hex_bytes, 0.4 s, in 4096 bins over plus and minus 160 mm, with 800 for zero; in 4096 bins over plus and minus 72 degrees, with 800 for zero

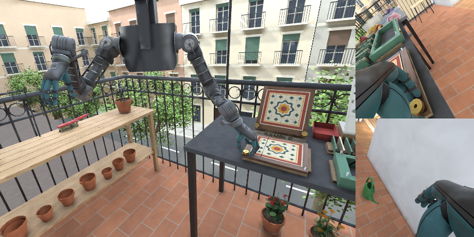R -461 158 693, 0 100 0, -8 0 -100, 96, tips 15 -12 123, 21 106 124, 4 106 125, -13 107 122. L 308 489 762, -1 100 0, -86 0 52, 34, tips 15 -22 124, 24 -71 125, 6 -71 125, -10 -40 66. Base. Camera 533, -2 36 93, 100 6 0

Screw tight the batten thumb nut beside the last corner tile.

8008008008008008000008008008008008008008008008008008008007EE7E27FE7FD801352D66801768800800897800800899800800800800800800800
